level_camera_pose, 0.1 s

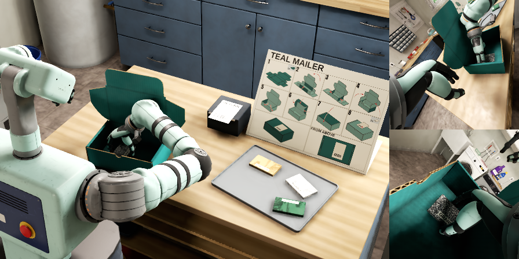R -266 1161 1364, 0 100 0, -94 0 35, 64, tips 13 2 105, 18 78 106, 3 78 106. L -450 1006 1438, 10 99 -11, -92 5 -39, 24, tips 13 -21 105, 18 -58 106, 3 -57 105. Base. Camera 1178, -1 62 79, 100 2 0
R434790591500600500406500535064t500500500i500500500m500500500 L388752610510599489408505461024t500500500i500500500m500500500 B500500500

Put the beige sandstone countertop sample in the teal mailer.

R434790591500600500406500535069t499497500i500502500m500503500 L388752610510599489408504461024t500500499m500499501
